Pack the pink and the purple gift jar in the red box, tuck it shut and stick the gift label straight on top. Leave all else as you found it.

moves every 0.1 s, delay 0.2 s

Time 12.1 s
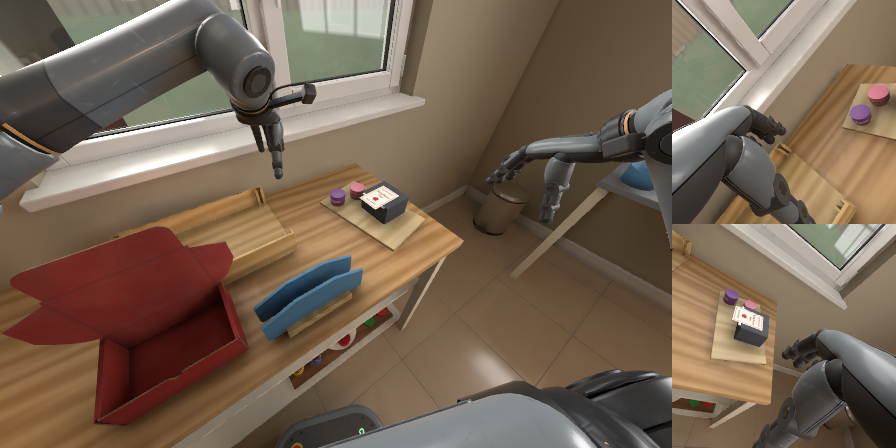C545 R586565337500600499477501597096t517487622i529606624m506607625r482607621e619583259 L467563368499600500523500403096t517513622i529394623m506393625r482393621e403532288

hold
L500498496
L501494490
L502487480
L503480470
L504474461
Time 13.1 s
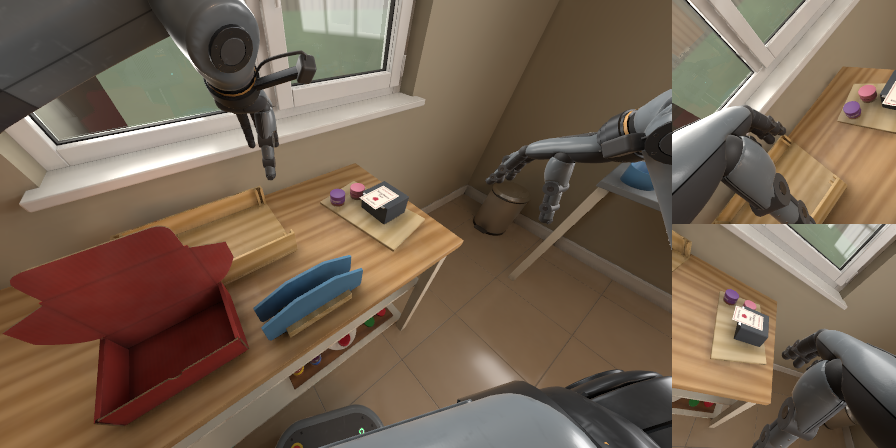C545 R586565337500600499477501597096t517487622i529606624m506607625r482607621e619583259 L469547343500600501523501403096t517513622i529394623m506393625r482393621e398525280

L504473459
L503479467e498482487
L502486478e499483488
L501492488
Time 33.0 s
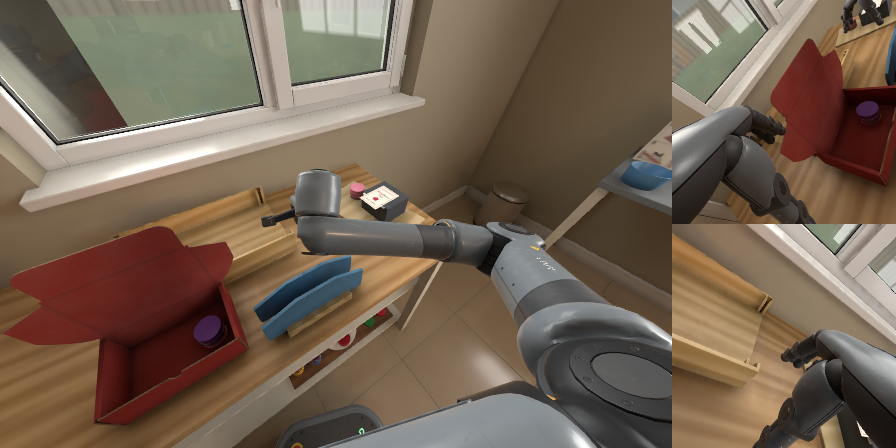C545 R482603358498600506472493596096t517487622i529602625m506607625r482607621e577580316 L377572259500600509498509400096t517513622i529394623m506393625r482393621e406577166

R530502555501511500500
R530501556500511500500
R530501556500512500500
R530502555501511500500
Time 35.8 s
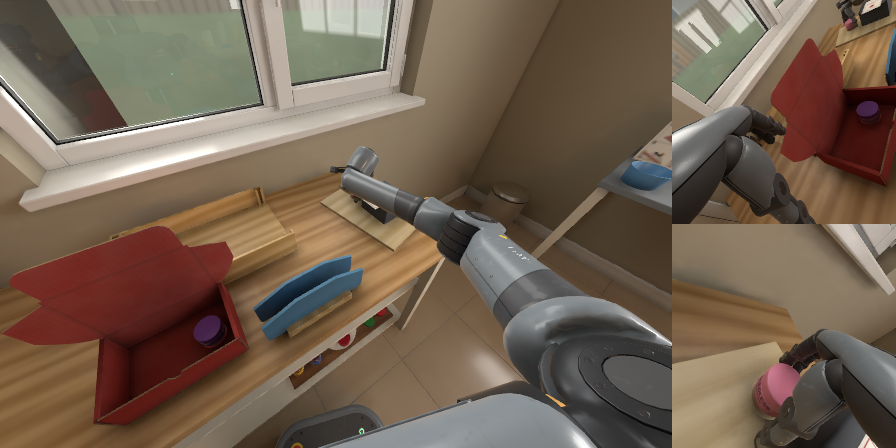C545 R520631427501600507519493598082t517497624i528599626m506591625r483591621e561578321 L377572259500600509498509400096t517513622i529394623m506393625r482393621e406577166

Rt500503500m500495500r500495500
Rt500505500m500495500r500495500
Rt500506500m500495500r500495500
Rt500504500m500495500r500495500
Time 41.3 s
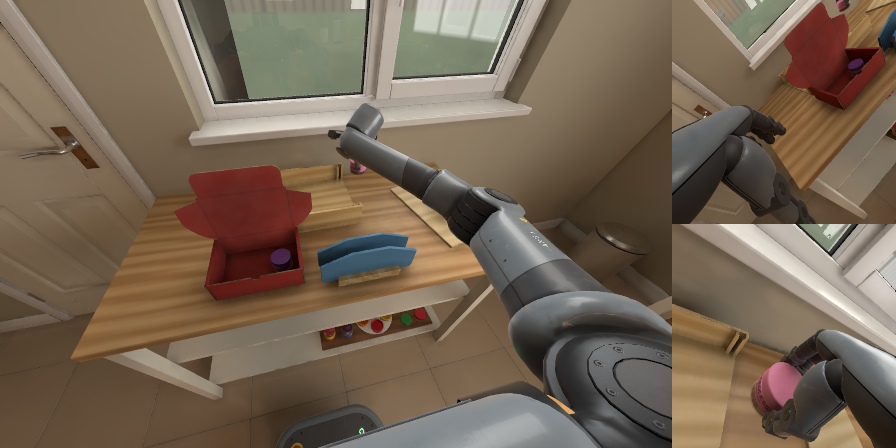C545 R519602427502600507519493598052t517514623i527588628m506578625r484582621e562567324 L377573258500600509498509400096t517513622i529394623m506393625r482393621e408577162

R502502502 B486499525
R503502502 L501500503 B494500511
L501500504
hold
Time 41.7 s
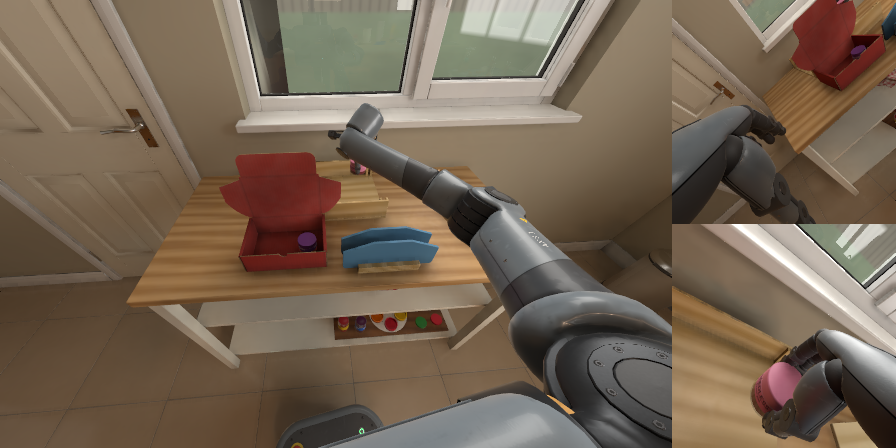C545 R519602427502600507519493598052t517514623i527588628m506578625r484582621e564568325 L377572259500600509498509400096t517513622i529394623m506393625r482393621e407577166

L500500501
hold
hold
hold
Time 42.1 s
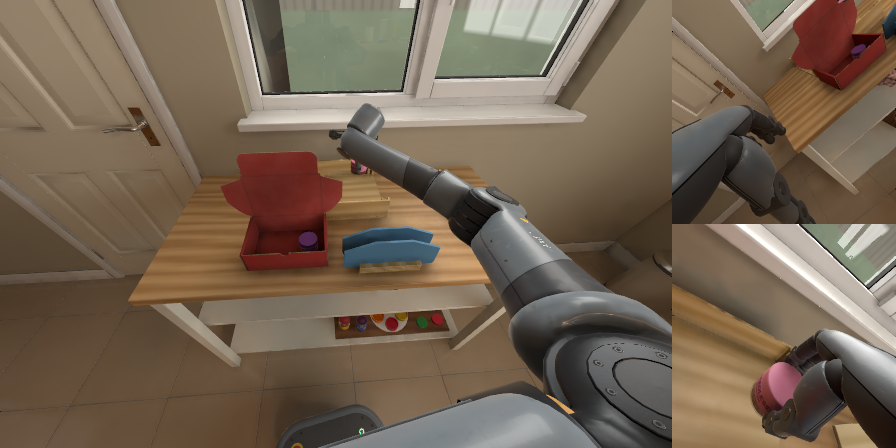C545 R520602427501600506519493598052t517514623i527588628m506578625r484582621e564568323 L377572259500600509498509400096t517513622i529394623m506393625r482393621e406577165

hold
R501500500
Rt500515498i501503499m500488497
R500499499i501503499 L500500500t500498501i500502501m500502500r500502500
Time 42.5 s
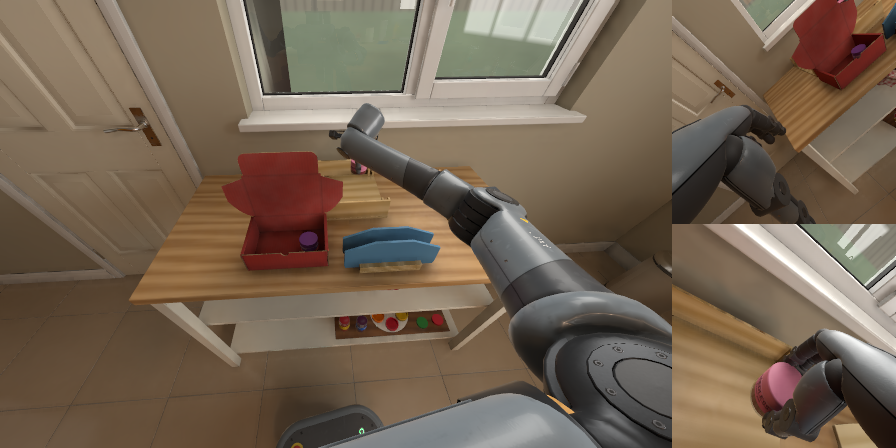C545 R520602427501600507519493598052t517514623i527588628m506578625r484582621e565568324 L377572259500600509498509400096t517513622i529394623m506393625r482393621e406577165

R499498493500499500500i501503499 L499502505500502500500t500493502i499507501m500508500r501508500
R499498484500498500500i501503499 L499504513500504500500t500489501i499511501m500512500r501512500
R499496470500497500500i501503499 L497508524501508500500t500492501i499511500m500512500r501512500
R498495456500496500500i501503499 L496512535502511500500t500495500i500505500m500505500r500505500
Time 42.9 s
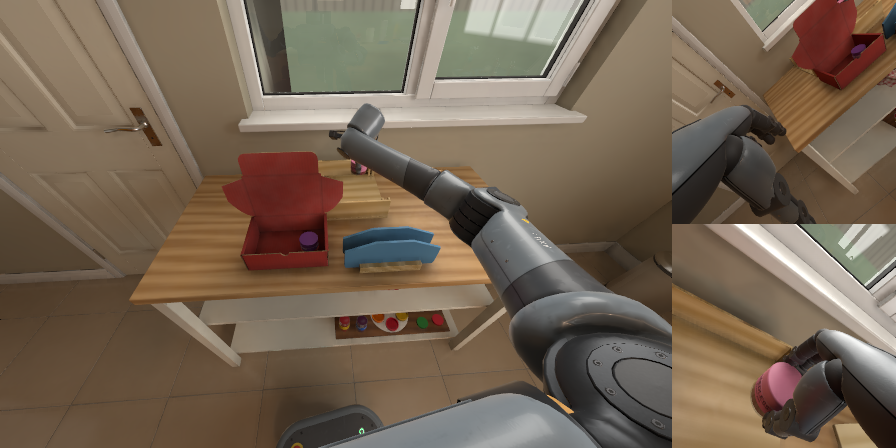C545 R520602424501600507518493598052t517514623i527588628m506578625r484582621e568569323 L377573262501600509495509401089t517507624i528401625m506400625r483400621e404576167

R498494445500495500500i501503499 L495515543502514499500t500496500i500503500m500504500r500504500
R497494439499494500500i501503499e539506480 L495516548502515499500t500493501i500503501
R497493437499493500500i501503499e536502480 L494516550502516500500t500499500i500502500r500501500
R496493437499493500500i502503499e531501480 L494516550502516500500t500496500i500502500
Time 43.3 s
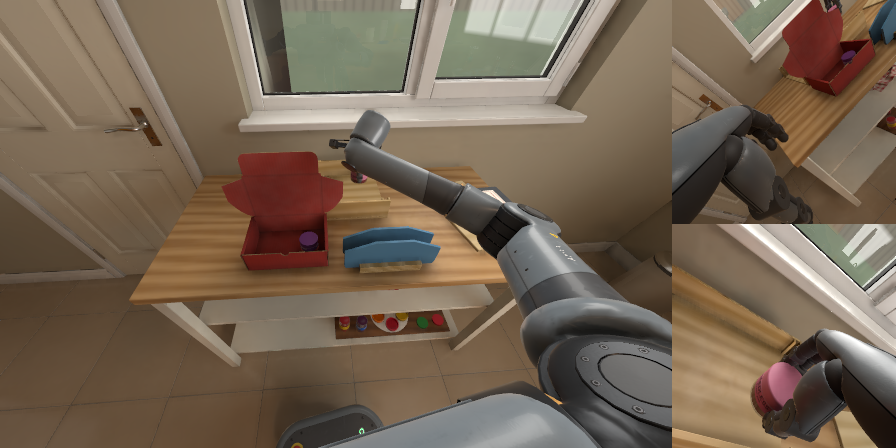C545 R519600402501600508511492599052t517514623i527588628m506578625r484582621e584573315 L374579279504599510476511404076t517500624i528408625m506407625r483407621e392572177

R492495439499494500500i502503499e523502483 L498515549502514500500t500490500i500505500m500503500
R485496444499494499500i502503499e513503489 L503513548502512500500t499500500i500500499m500501500
R473499451499493499500i502503499e500506498 L512508545502508500500t500503500i500498500m500499500
R461502459499493500500i502503499e486508507 L520504542501505500500m500499500
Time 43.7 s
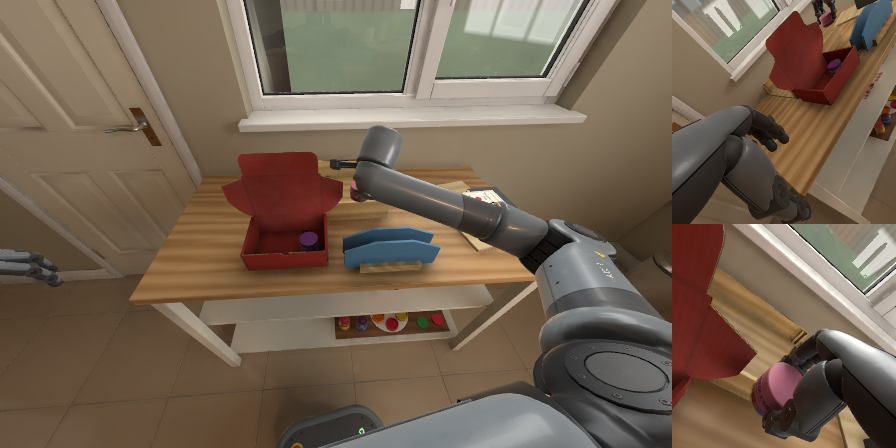C545 R515597376500600508501492600052t517514623i527588628m506578625r484582621e594574308 L374586300506599511456512411065t517493624i527412625m506409625r483407621e380563193

R452505469499494500500i502503499e472511515 L527501540m500499500
R446506478499494500500i502503499e463511519 L531499539500501501500
R447507488499494500500i502503499e460507519 L530499535
R451507496499494500500i502503499e462504516 L527499531500500500500
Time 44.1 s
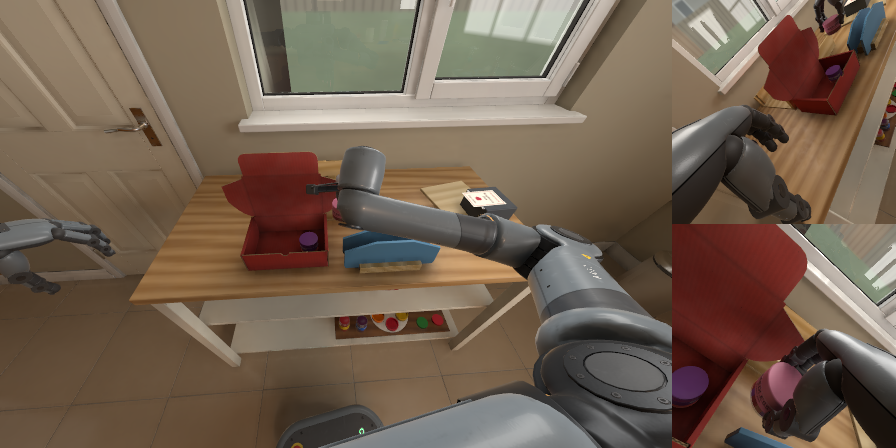C545 R499599363500600508493492599052t517514623i527588628m506578625r484582621e584578313 L382587316506599510452512413073t517498624i528408625m506408625r483407621e374550206

R457506500500495501500i502503499e466502512 L522498526e503458526
R466504500500497501500i502503499 L515497519501499500500e500485519
R475503501500498501500i502503499 L511497515501499500500e495513513
R478503501500498500500i502503499 L512499513e493525514
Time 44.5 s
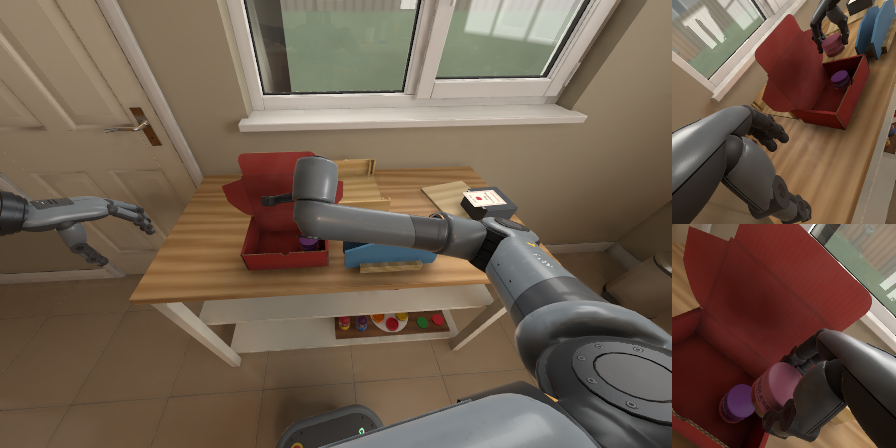C545 R479602361499600507485493599052t517514623i527588628m506578625r484582621e569579319 L393586328505599509451511414074t517498624i528408625m506408625r483407621e374535216

R478503501500497500500i502503499 L511499514e494525515
R478503501500497501500i502503499 L511499514e496522516
R470504502500497501500i502503499 L516498520500500501500
R458506503500496500500i502503499e464496504 L524498529
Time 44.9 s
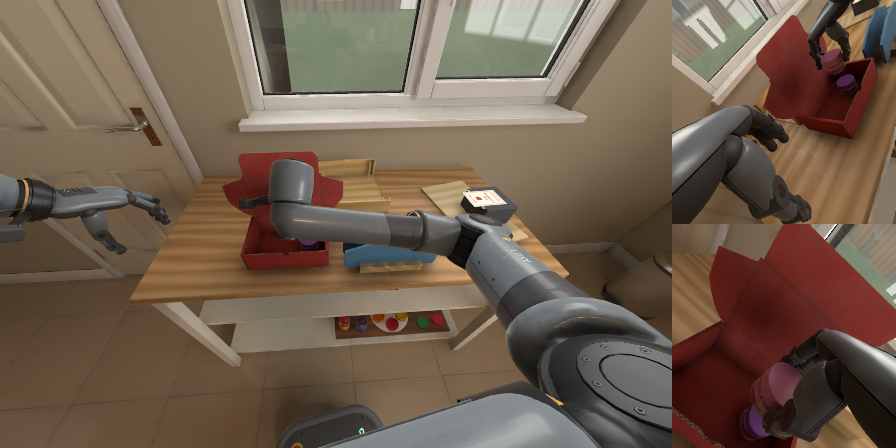C545 R469603361499600506482494598052t517514623i527588628m506578625r484582621e561579321 L398586335506599509451511414074t517498624i528408625m506408625r483407621e372546223

R456506503501496500500i502503499e464493502 L527498535
R466505502501496501500i502503499e473495501 L526499534499500500500
R481503501i502503499 L522498526
R493500500i502503499 L517497517
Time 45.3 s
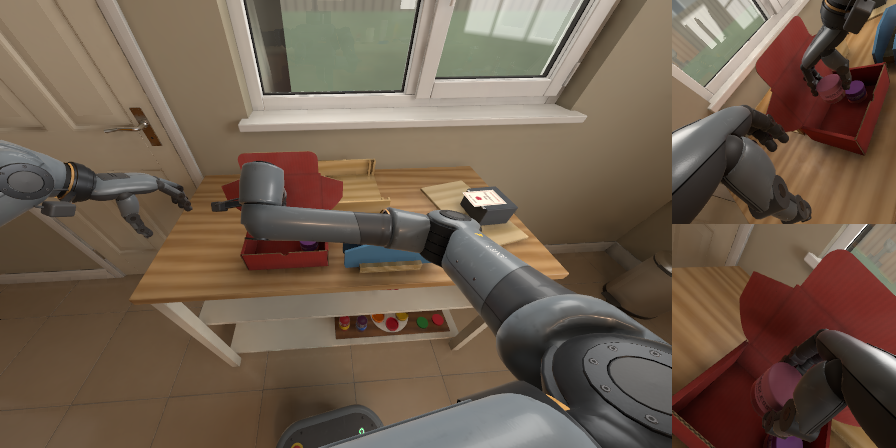C545 R451606362499600507476493597052t517514623i527588628m506578625r484582621e548578322 L410586349505600508450509414074t517498624i528408625m506408625r483407621e373557240

Ri502503499 L509498508
Ri502503499
R500500499i502503499
Ri502503499
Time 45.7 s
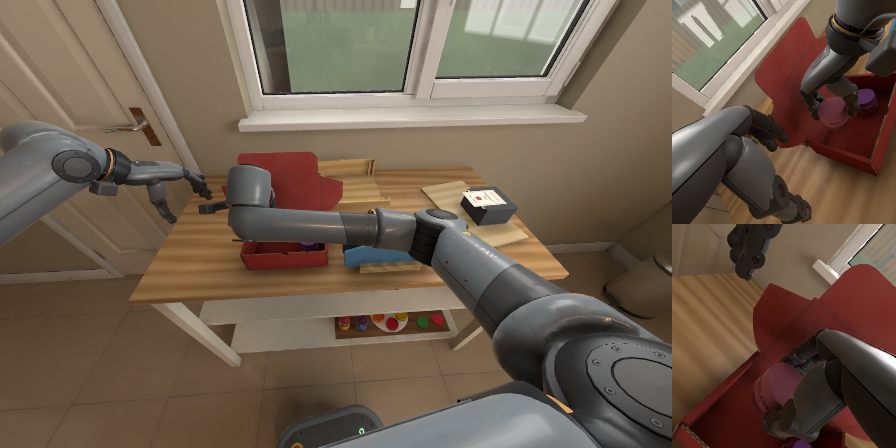C545 R449606362498600507475493597052t517514623i527588628m506578625r484582621e545577322 L414585354504600507450509414074t517498624i528408625m506408625r483407621e374559246

Ri502503499 L501500500
Ri502503499
Ri502503499
Ri502503499
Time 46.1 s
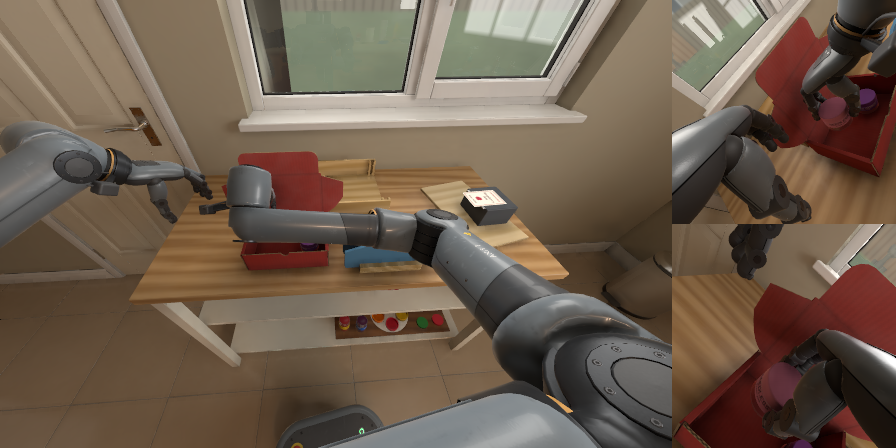C545 R449606362498600507475493597052t517514623i527588628m506578625r484582621e545577322 L414585354505600508450509414074t517498624i528408625m506408625r483407621e374559246

R501499500i502503499
Ri502503499
Ri502503499 L501499500
Ri502503499
R500500500i502503499
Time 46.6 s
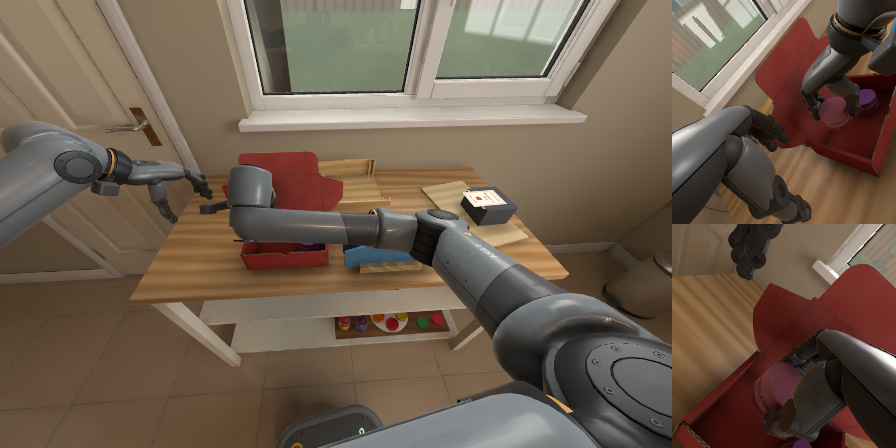C545 R449606362498600507475493597052t517514623i527588628m506578625r484582621e546577322 L414585354505600508450509414074t517498624i528408625m506408625r483407621e374559246

R500504500i502503499
R500511500i502503499
R500521501i502503499
R500529501i502503499
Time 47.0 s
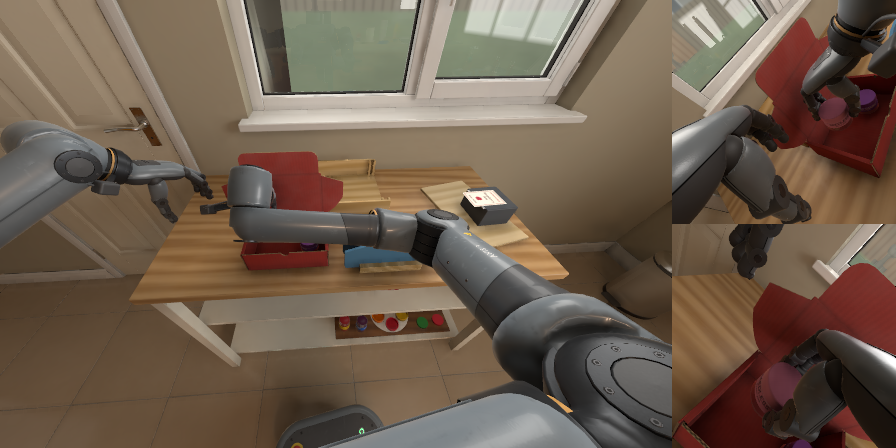C545 R449608363498600507475493597052t517514623i527588628m506578625r484582621e546578321 L414585354505600508450509414074t517498624i528408625m506408625r483407621e374559246

R500534501i502503499
R500535501i502503499
R501532501500500500500i502503499e501508496
R501527500i502503499
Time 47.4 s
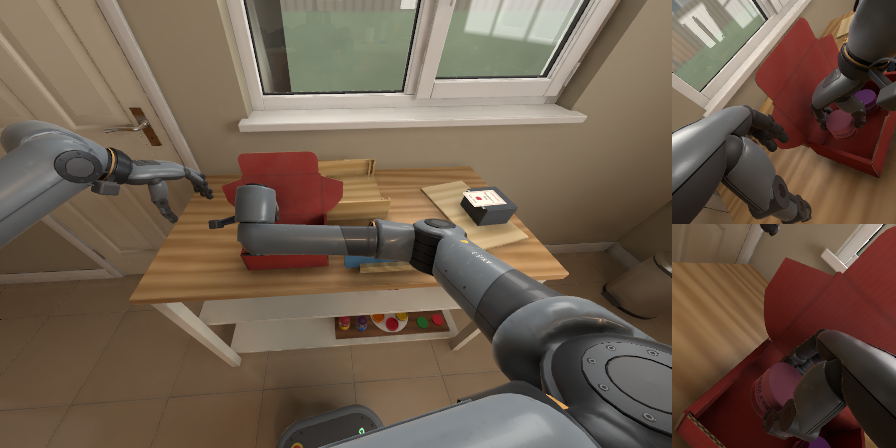C545 R449622363498600507475493597052t517514623i527588628m506578625r484582621e546584319 L414585354505600508450509414074t517498624i528408625m506408625r483407621e374559246

R501519500i502503499
R500512499i502503499
R500507499i502503499
Ri502503499
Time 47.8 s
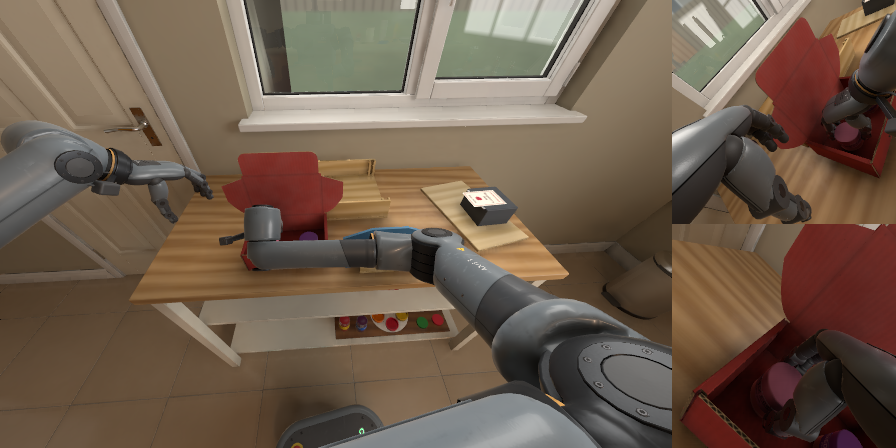C545 R449631363498600507475493597052t517514623i527588628m506578625r484582621e546586317 L414585354505600508450509414074t517498624i528408625m506408625r483407621e374559246

R500501500i502503499
Ri502503499
Ri502503499
Ri502503499
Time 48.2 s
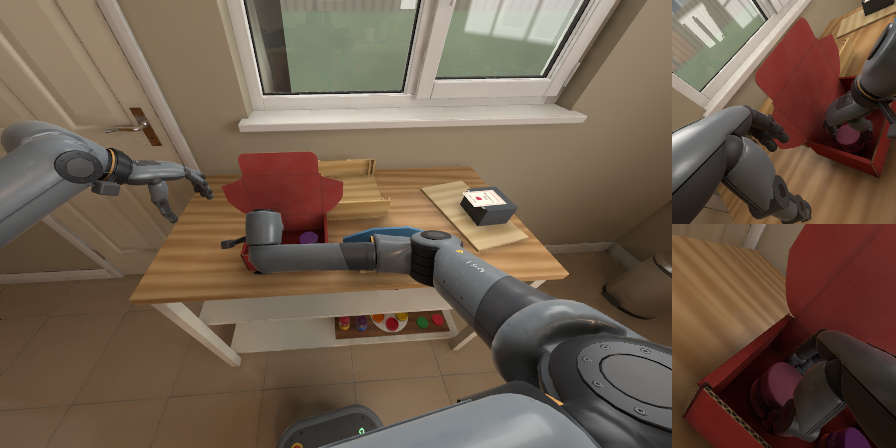C545 R449633363498600507475493597052t517514623i527588628m506578625r484582621e546587317 L414585354505600508450509414074t517498624i528408625m506408625r483407621e374559246

Rt500511499i502504499m500491498
Rt500503500i500501500m500497500
R500498500t500499500m500501500r500501500
Rt500499500i500502500m500501500r500502500
R500497500t500498500i500503500m500502500r500503500
R500492499t500498500m500502500r500503500
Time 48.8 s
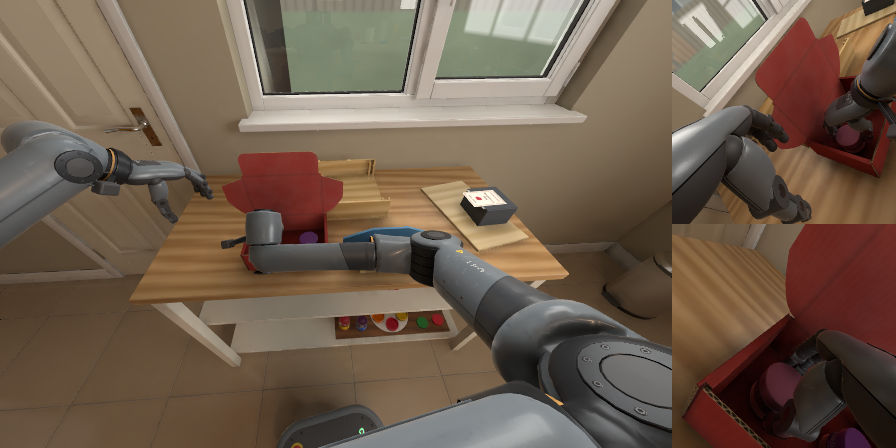C545 R449632363498600507475493597055t517513624i527589628m506579626r484582621e546587317 L414585354505600508450509414074t517498624i528408625m506408625r483407621e374559246

R500483499t500492500i501506499m500508500r499508500
R501470500t500490500i501510498m500512499r499508500
R501460500t500491500i501512497e500484508
R500454500e498481509
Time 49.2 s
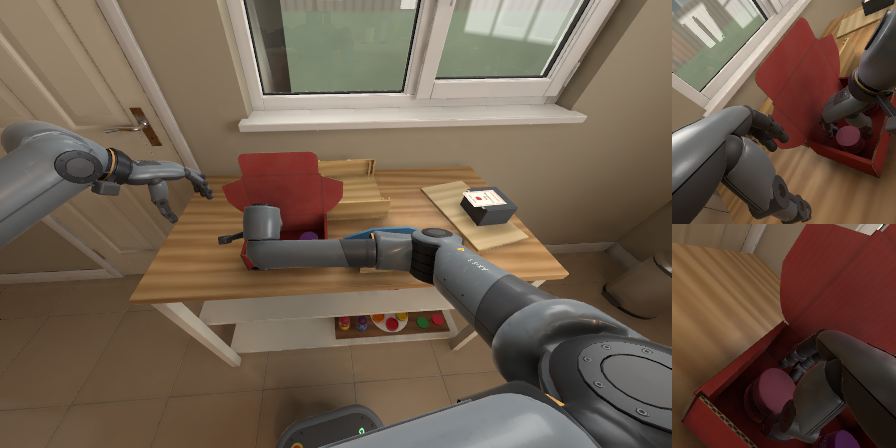C545 R449623363498600507475493597072t517505624i528597626m506589625r483591621e547585318 L414585354505600508450509414074t517498624i528408625m506408625r483407621e374559246

R500456500e497482508
R500465500i500501500
R500477500i500499500 L500500500
R500489500i500497500
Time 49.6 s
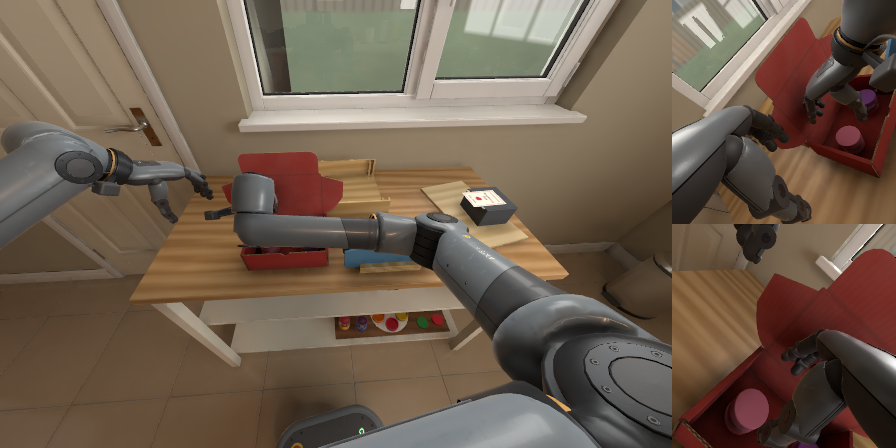C545 R449606363498600507475493597080t517501624i529603625m506592625r483592621e546578322 L414585354505600508450509414074t517498624i528408625m506408625r483407621e374559246

Ri500497500
Ri500496500
Ri500496500
Ri500496500
Ri500496500
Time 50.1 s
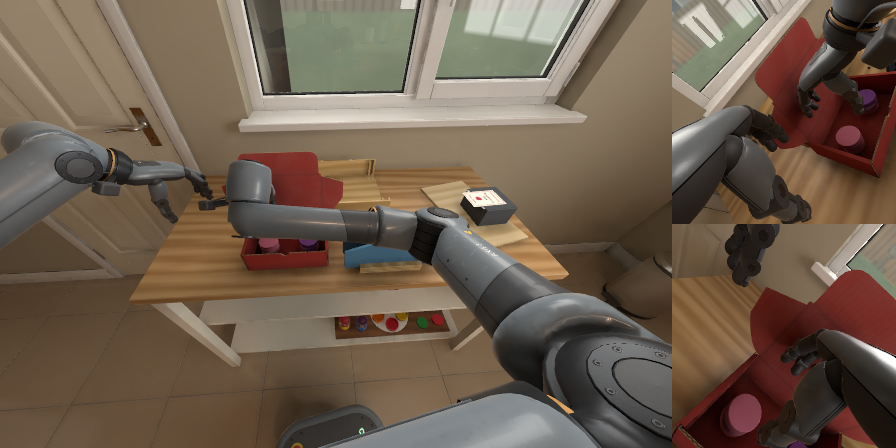C545 R449605363498600507475493597077t517501624i528597625m506592625r483592621e545577322 L414585354505600508450509414074t517498624i528408625m506408625r483407621e374559246

Ri500496500
R500501500
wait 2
R501498500 L501501500500501500500t500501500m500501500
R504493500t500505500i500495500m500495500r500495500 L503503501500504500500t500497500i500504500m500505500r500505500
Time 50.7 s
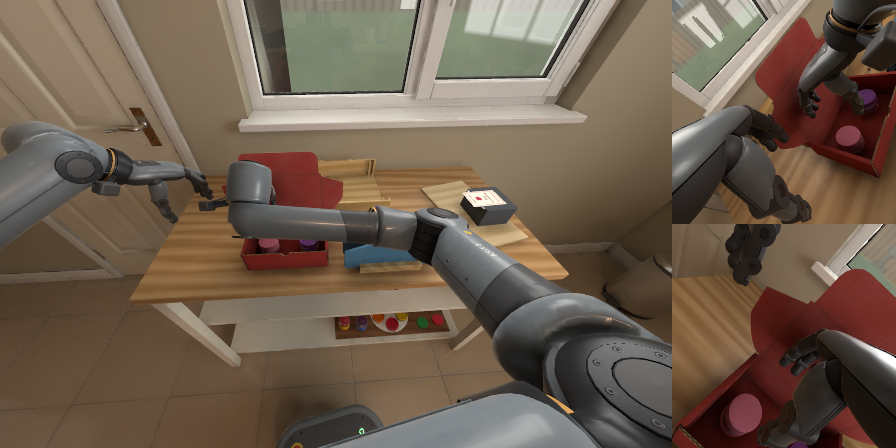C545 R449605363498600507475493597075t517501624i528592625m506592625r483592621e545577322 L414585354505600508450509414074t517498624i528408625m506408625r483407621e374559246

R509484500501500500500 L506507502500509500500
R517471500502500500500t500505500i500495500m500495500 L511513503501517499500i500504500m500505500
R524460500502500500500t500505500i500495500m500495500r500495500 L515519505501523499500t500497500i500504500m500505500r500505500
R529451500502500500500t500505500i500495500m500495500r500495500e521482506 L519524507501528499500t500497500i500504500m500505500r500505500
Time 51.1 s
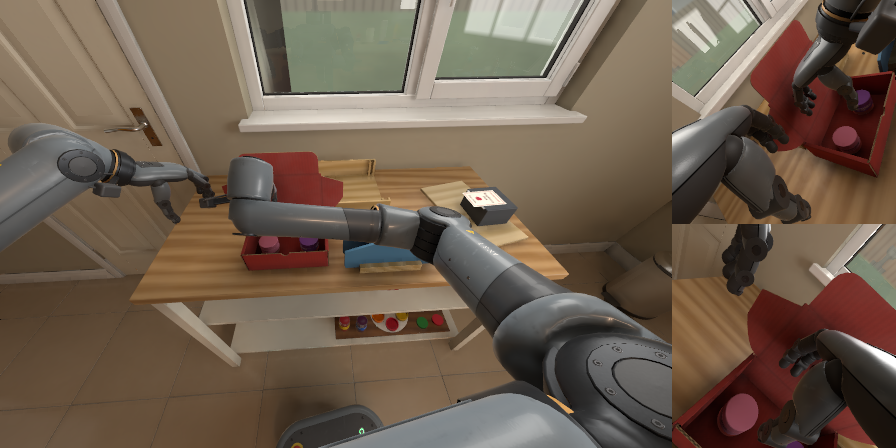C545 R453598363498600508475491597066t517506624i527588625m506588625r484588621e548575323 L417588355506600507439510422067t517496624i527412625m506413625r484412621e375562249

R531447501502500501500i500495500m500495500r500495500 L521526508501531498500i500504500m500505500r500505500
R530445504503501501500t500504500i500495500m500495500r500495500 L522526508501532498500t500497500i500505500m500505500r500505500
R524448507502502500500t500504500i500495500m500495500r500495500 L521527508501532498500t500497500i500505500m500505500r500505500
R511454517500505499500t500504500i500495500m500495500r500495500 L519527507501529498500t500497500i500505500m500505500r500505500
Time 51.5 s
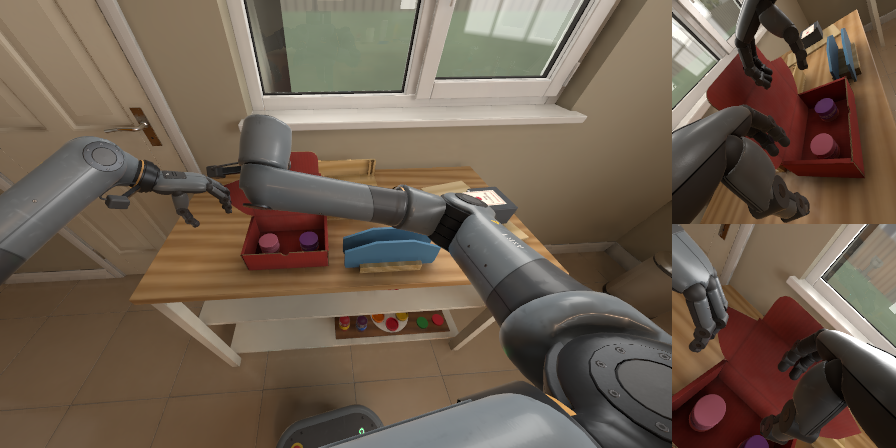C545 R464579364496599511476488596056t517510624i527583625m506583625r484583621e557568325 L425598358511599505414512450060t517494624i527416625m506418625r484417621e381569261

R498463529499509499500t500504500i500495500m500495500r500495500 L516526506501523499500t500497500i500505500m500505500r500505500
R489477535499510500500t500504500i500495500m500495500r500495500 L511525504501515500500t499496500i500505500m500505500r500505500
R485491536499509500500t500504500i500495500m500495500r500495500 L507524503501509500500i500505500m500505500r500505500
R489505528499506500500t500504500i500495500m500495500r500495500e483491500 L504522501t500496500i500505500m500505500r500505500
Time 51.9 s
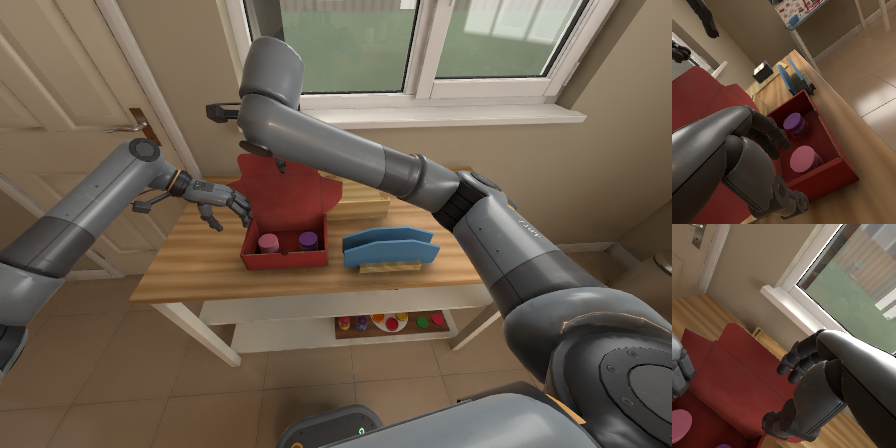C545 R466560375498599512487488598045t517515624i526576625m506576625r485576621e550557327 L433610360514599502402514489049t517490624i526423625m506425625r485423621e390574272

R494515517t500504500i500495500m500495500r500495500e494499500 L503519500t500495500i499505500m500505500r500505500
R498520508501501500500t500504500i500495500m500495500r500495500 L503516499i499505500m500505500r500505500
R500520502t500504500i500495500m500495500r500495500 L503513500t500495500i499506500m500505500r500505500
R500519500t500505500i500495500m500495500r500495500 L501511500t500494500i499506500m500505500r500505500
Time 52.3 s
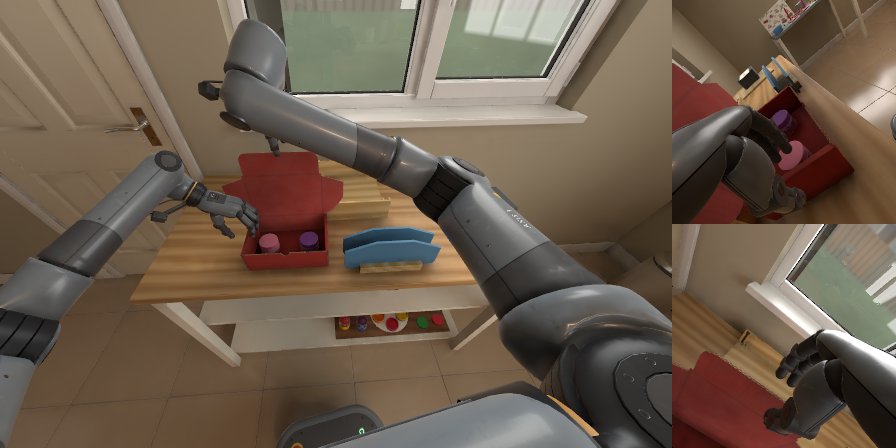C545 R463565383499599511492489599034t517519624i526570625m506570625r485570621e546556327 L435619360514599501401514492038t517485624i526429625m506431625r485430621e393577273

R500518500502500500500t500505500i500495500m500495500r500495500 L501510500t500494500i499506500m500505500r500505500
R500518500t500505500i499495500m500495500r500495500 L501506500t500494500i499506500m500505500r500505500
R500517499t500505500i499495500m500495500r500494500 L501503500t500494500i499506500m500505500r500505500
R501515499501500501500t500505500i499495500m500495500r500494500 L500501500t500493500i499506500m500505500r500505500
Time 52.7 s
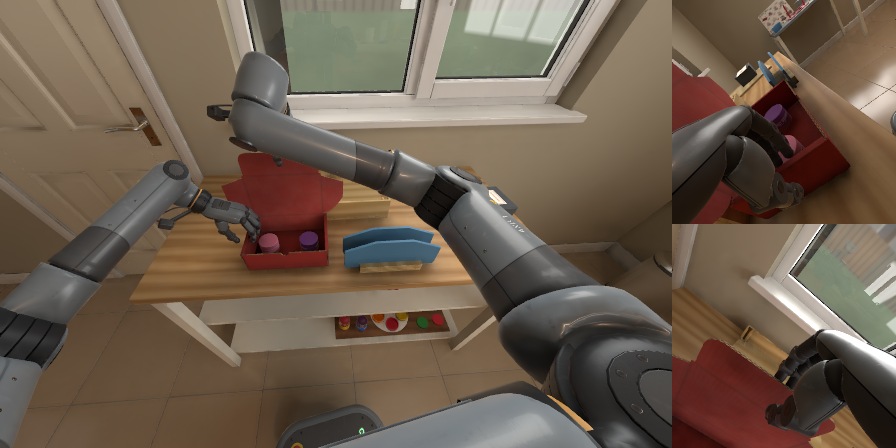C545 R463573384499599513492487599023t517525624i525564625m506564625r486564621e547561326 L436623361514599502401514492025t517478624i525436625m506437625r486435621e394579273

R500513500t500505500i499494500m500495500r500494500 Lt500493500i499506500m500505500r500505500
R500510500501500500500t500505500i499494500m500495500r501494500 Lt500493500i499506500m500505500r500505500
R500506500t500505500i499494500m500494500r501494500 Lt500493500m500500499r500506500
R500503499502500500500t499505500i499494500m500494500r501494500 Lt500493499i500501499r501506500
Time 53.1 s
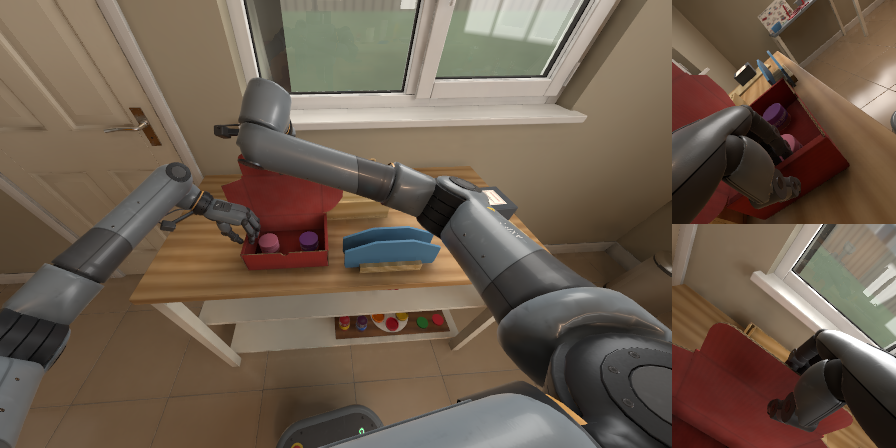C545 R463578384499599514492486599012t517530624i525558625m506558625r486558621e548564326 L435623361514599502401514492014t517472624i525441625m506441625r486440621e394579273

R500501499504500500500t499505500m500495500 Lt500493499r500501500
R500501498509500500500t500505500 Lt500495498i500505498m500502500r500503499
R501501497515500501500t500502499i500497499 Lt501490497i499509498m500505500r500504498
R501501495520500502500t501507498i500495498m500498499r500497499e515507498 Lt502485495i499513497m500506499
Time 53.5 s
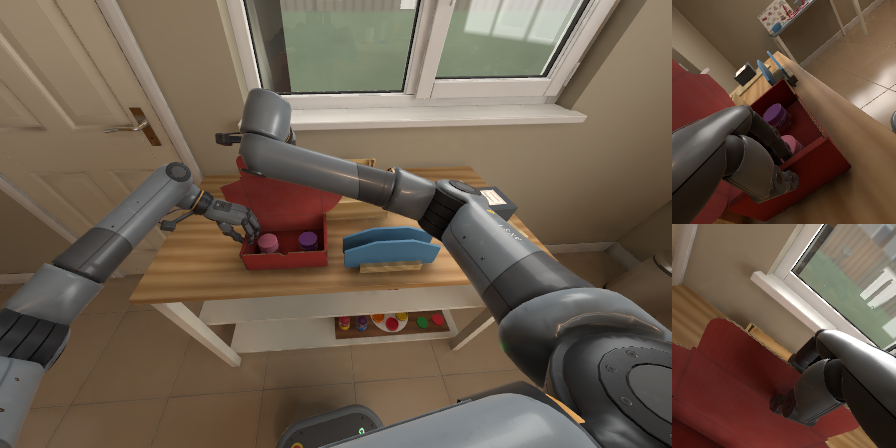C545 R463579383499598519492481598002t517535624i524553625m506552625r487552622e550565326 L435623361514599502401514492008t517467624i524443625m506441624r487443622e394579273

R501502495523500502500t501512496i499492497m500496498r500496498e516508497 Lt502484495i499512496m500505498r500505498
R501503494525501502500t502517494i499490496m500495497e513509497
R501504494526501502500e510509497 Lt502483494m500504498
R501504494526500502500
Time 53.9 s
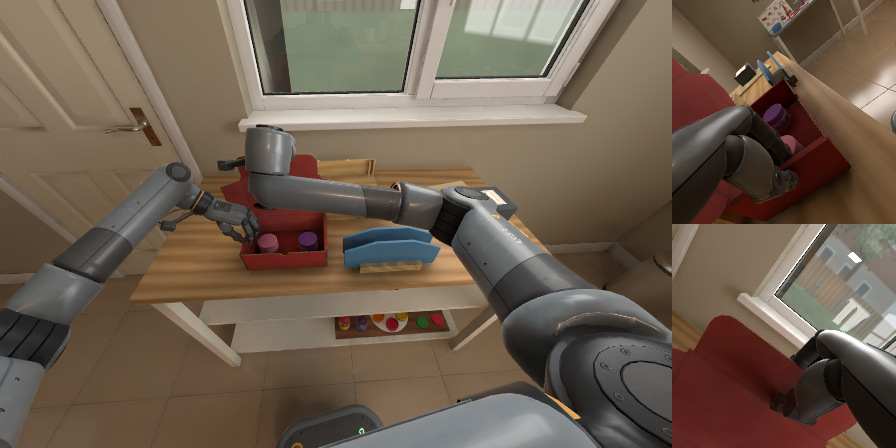C545 R463579382496586551493449586000t517535624i524551625m506551625r487551621e556569325 L436624361514599502401514492005t517466624i524446625m506444624r487444621e394579274

R501505495526500502500i499492497m500497498
R501506495526500502500
R501507496527501502500e499506498
R502507496527501502500
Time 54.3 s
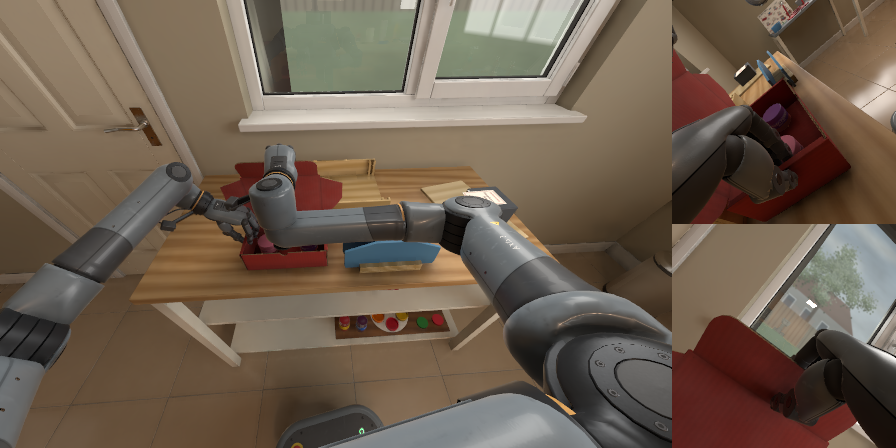C545 R463580380494565576495424564000t517535624i524550625m506551624r487551621e559573323 L436623361514599502401514492005t516466623i524445625m506444624r487444621e394579274

R501508497526500502500
R501508497524500502500
R501507498522500501500
R501505500517501501500
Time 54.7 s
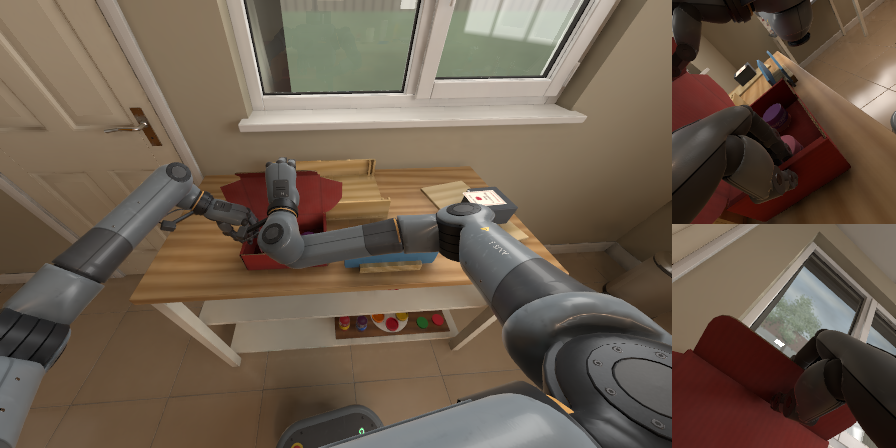C545 R463581379492532594498405532000t516536623i524551625m506551624r487552621e557576322 L436624361514599502401514492005t516466623i524445625m506444624r487444621e394579274

R501503501511501501500
R501502501506500501500
hold
hold
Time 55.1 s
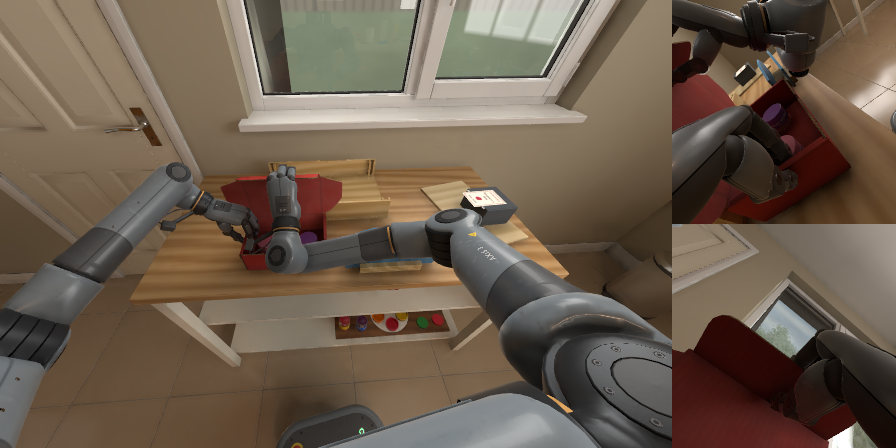C545 R463582378492512599499401512000t517536623i524551625m506551624r487552621e554578322 L436624361514599502401514492005t516466623i524445625m506444624r487444621e394579274

Rt502512496i499493497m500497499r500497499 Lt502488497i499508497m500503499r500503499
R501499502500501500500t501504499i500498499m500499500r500499500 L500499500t501496499i500503499m500501500r500501500
R501498502497501500500t500499500i500501500m500501500r500501500e501495502 Lt500501500i500499500m500499500r500499500
R501498502493500499500t500499500i500501500m500501500r500501500 L499498500t500501500i500499500m500499500r500499500
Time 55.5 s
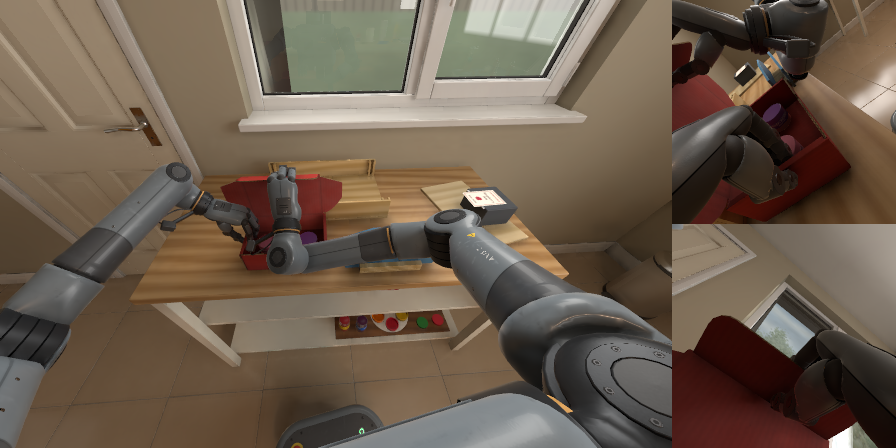C545 R463582378492511599499401511000t517535623i524551625m506552625r487552622e554578322 L436623361514599502401514492005t516467624i524445625m506444624r487444622e394579274

R501497502487500499500t500498500i500502500m500502500r500502500 L499494500t500502500i500498500m500498500r500498500
R501496502481500499500t500498500i500502500m500503500r500503500 L499489500t500502500i500498500m500498500r500498500
R501494502476500498500t500494500i501507500m500507500r499507499 L498482499500499500500t500505499i501494499m500494499r499492500
R500492502474500498500t500489500i502519501m500513500r499513500e507492502 L496476499499498500500t500510500i501485499m500489500r499492499e493488498
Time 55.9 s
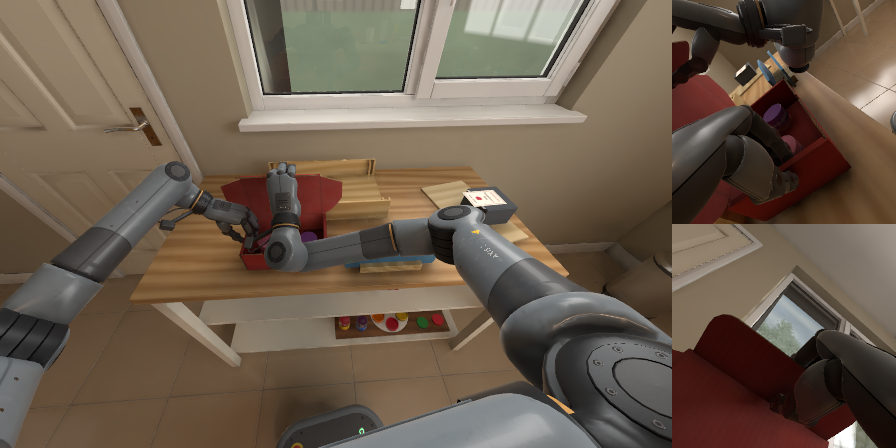C545 R464582379493526596498403526004t517533624i524553625m506553625r487554622e557576322 L435622361514599502401514492009t516468624i524442626m506442625r486442622e393578274

R499490502474500498500t500485500i502521499m500516500r498517500e503490503 L494473500499494500500t500514500i502483499m500485500r499488499
R499487500474500498500t500487500i502519498m500514500r499512500e500491503 L491471501500488501500t500510500r499490499
R500482496476500498500t500493500i501508499m500510500r499510499e499491503 L489470500500482501500t500505500i501495500m500493500r499491500
R501477492478500499500t500499500i500501500e496488504 L487469499500478501500
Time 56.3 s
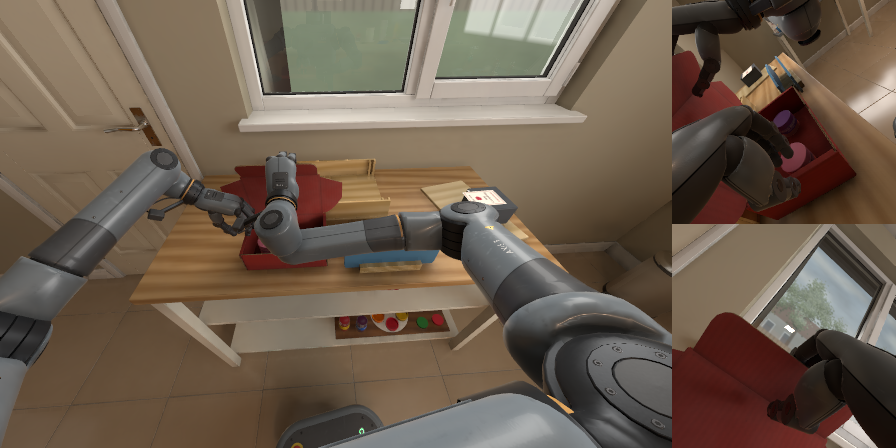C545 R464579379494564576495424564036t517520624i526574624m506569625r485570621e559573323 L432610361513599502402513482037t516481624i526426624m506427625r485429621e389573271

R503473489480500499500m500503500 L486469500500476501500r500498500
R507472489481500499500r500501500 L486470500499475500500
R519477494481500498500 L486470501499475500500
R533484501481500498500 L487471502499475501500
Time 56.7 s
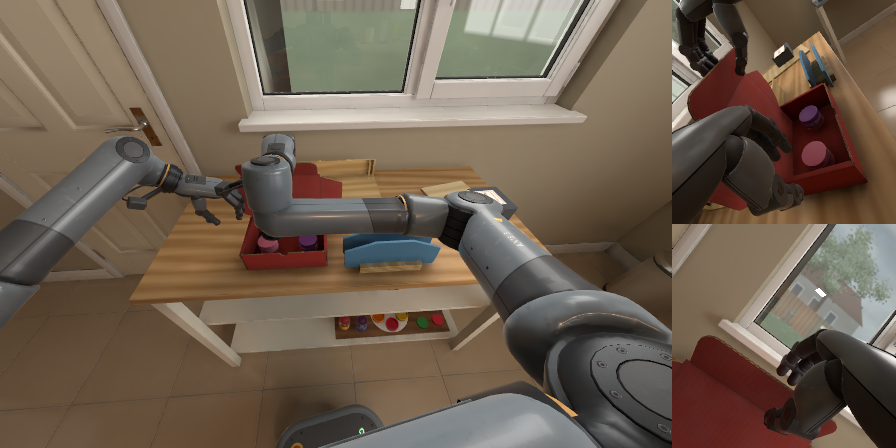C545 R465571375495583556494444583041t517518624i526575624m506575625r485575621e557568325 L427598361511599506412512454040t516482624i526425625m506425625r485425621e382568263

R548492508481500498500e528494497 L490474504499475501500
R557498513480500499500e535496494 L494478507498475500500
R555505516481501501500e535501491 L498483511497475498500
R547513518482502502500 L500487513496475497500
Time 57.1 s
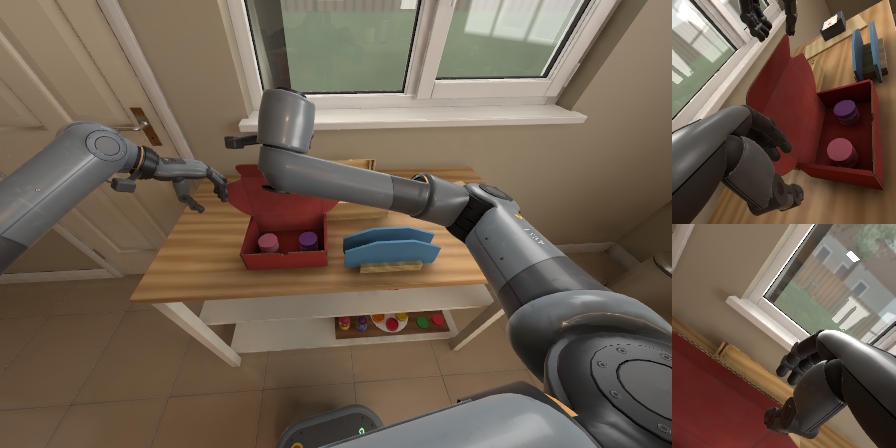C545 R481565376498595530492470595040t517518624i526575624m506575625r485575621e568565324 L421587362508599507435511425040t516482624i526425625m506425625r485425621e378562258

R532524520485503505500 L501489514496475497500
R518531520488504507500 L501490515496475497500
R507530516492504507500 L501490515496475497500
R501523511496504505500 L502491515496475497500
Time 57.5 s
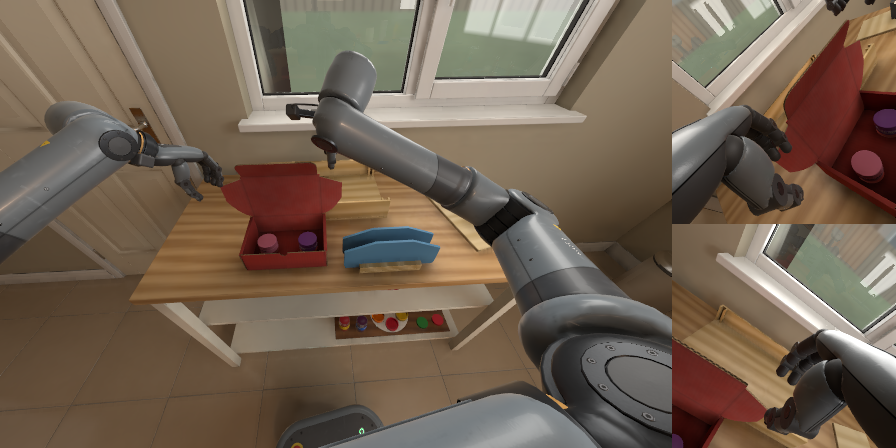C545 R498575384491600504497496600040t517518624i526575624m506575625r485575621e576570320 L421580369510599504472507404040t516482624i526425625m506425625r485425621e380560262

R499513506498503503500 L503492515496476497500
L504494517497479498500
R500500500 L506499518498484498500
L508505519499489499500
